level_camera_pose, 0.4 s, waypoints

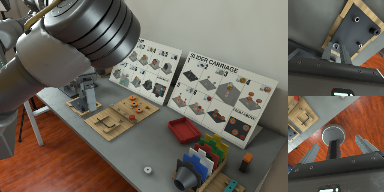R -165 353 538, 0 100 0, 40 0 -92, 110. L -327 647 990, 0 100 0, -43 0 -90, 26. Base. Camera 680, 0 55 83, 100 0 0
R459588384500600500540500408110 L418662498500600500457500410026 B500500500

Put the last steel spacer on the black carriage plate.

L431651487500600500433500426026
